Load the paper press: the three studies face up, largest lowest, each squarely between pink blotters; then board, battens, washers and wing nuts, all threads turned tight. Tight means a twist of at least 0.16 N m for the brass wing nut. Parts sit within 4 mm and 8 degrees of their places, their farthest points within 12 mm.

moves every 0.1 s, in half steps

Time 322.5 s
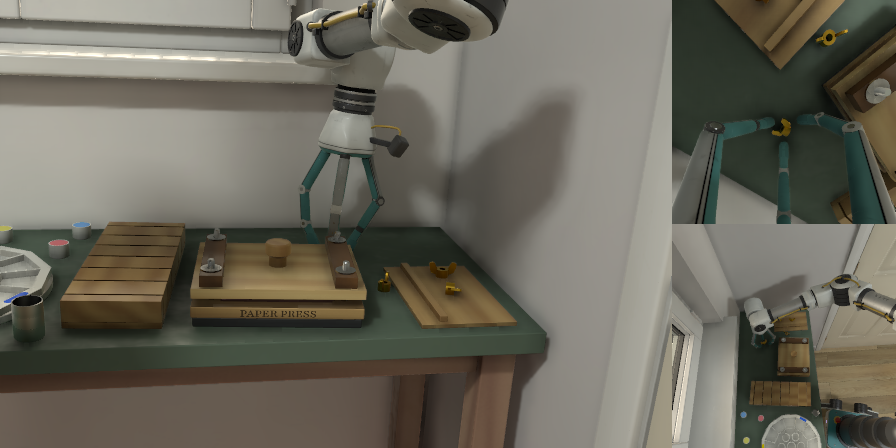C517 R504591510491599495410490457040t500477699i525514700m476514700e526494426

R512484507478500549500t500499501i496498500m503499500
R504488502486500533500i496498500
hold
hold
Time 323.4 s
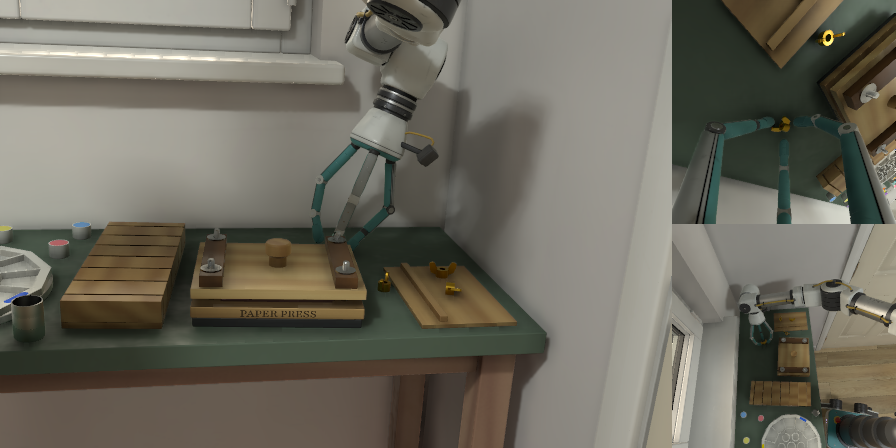C517 R505589510465592483417461460033t500477700i520511700m480512700e518493434

R498502494i495497500
R498502496t500506500i495497500m505497500
Rt500506500i495497500m505497500
R498500498t500506500i495497500m505497500
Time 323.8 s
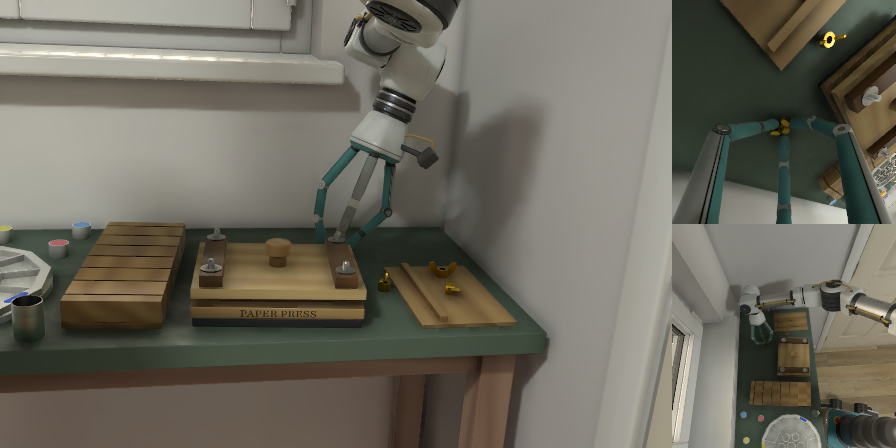C517 R505589510465592482417461460020t500484700i514508700m485509700e518493435

Rt500506500i499500500m505497500
Rt500506500m500500499
R498498498502500498500t500506500
R494496494507500486500t500501499i498498499m502498499
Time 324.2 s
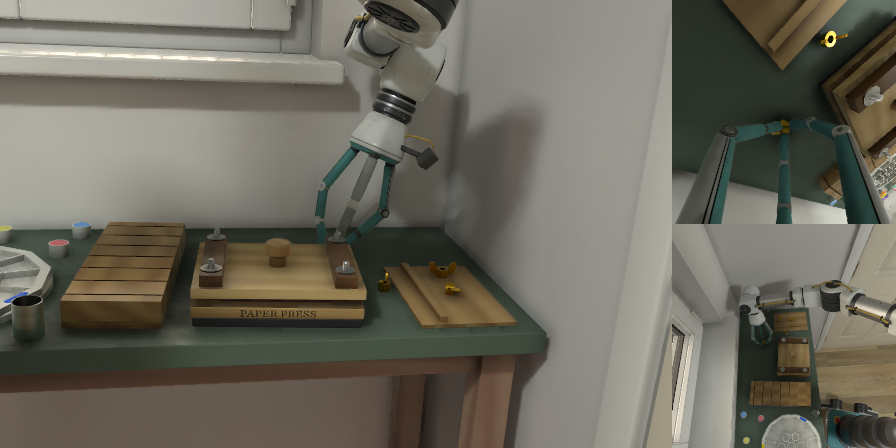C517 R505590510466592483417462459012t500492700i513508700m488507699e518493435

R487492491514500473500t500503498i492494497m508495498e547492459
R481490487519500461500i491494497e554492448
R475490484523500454500t500505498i493496498
R473492486524500452500t500506498i493496498m506497498
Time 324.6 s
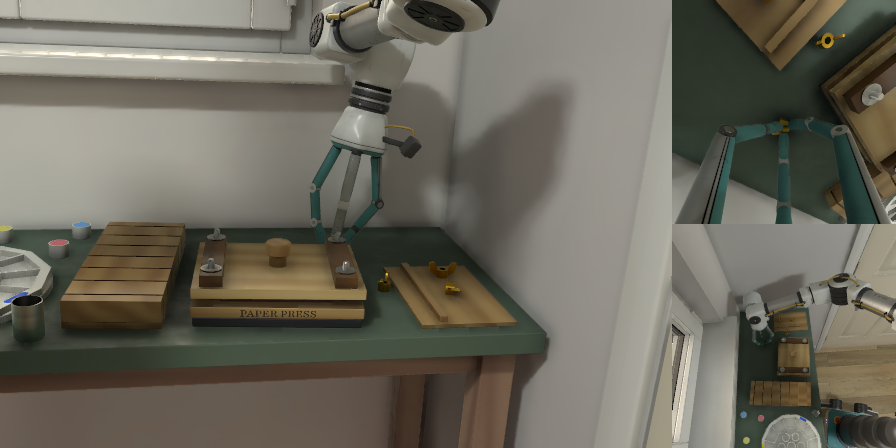C517 R504589509485599492411483457008t500492699i511507699m491505699e526492426

R471494486526500450500t500507498m507496498
R473496488526500450500i493495497
R475498488526500450500
R477500488523500456500
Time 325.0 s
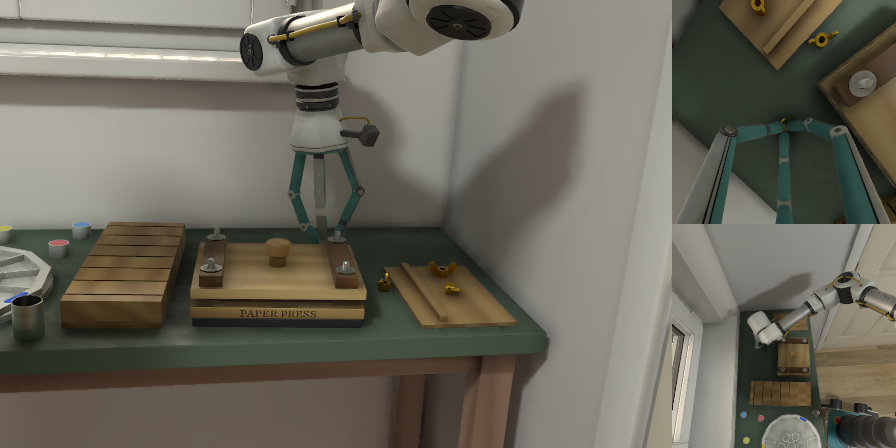C517 R502589508515599507411517457004t500494699i509506699m492505699e529494422

R479500490519500463500t500504498i496496498m504497498
R486498495512500477500t500501500i499499500m501499500
Rt500499500i501500500m499500500
Ri501501500m499501500
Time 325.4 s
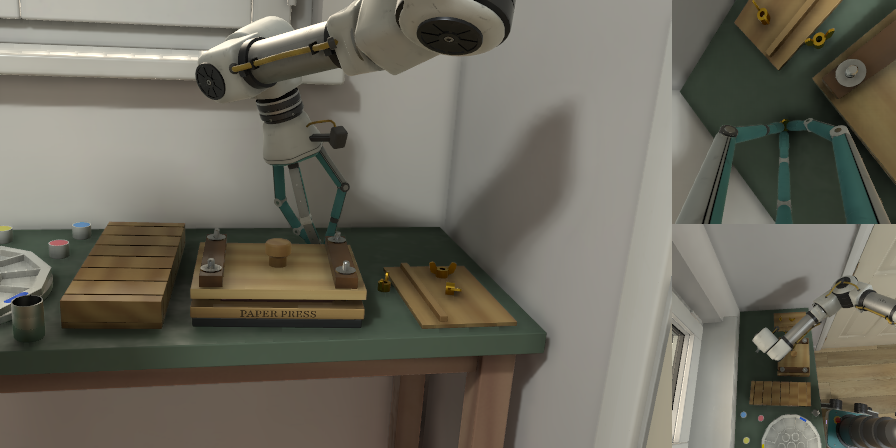C517 R501589508531594515416535459005t500493699i509506699m492505699e526497422

R498498498500500498500t500498500i502501500m498501500
Rt500497500i503502500m497502500
Rt500492500i505503500m495503500
Rt500487500i510505500m490506500
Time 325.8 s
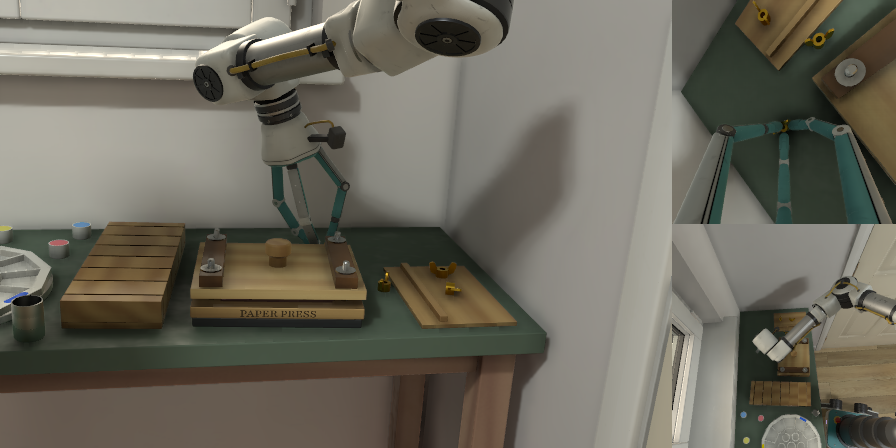C517 R501589508532594515416535459013t500489699i513508699m489507699e526497422

Rt500487501i510505501m490505501
R498496498i506503501
hold
Rt500499500m499501500
Rt500499500
